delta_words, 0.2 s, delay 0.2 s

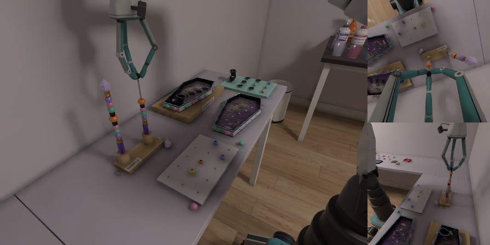R -137 227 569, 0 100 0, -99 0 -10, 10, tips 0 -10 199, 10 6 199, -10 6 199. Camera 492, -2 57 82, 100 3 0

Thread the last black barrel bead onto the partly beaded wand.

R down 30 close 10t500506498i492496497m510495496
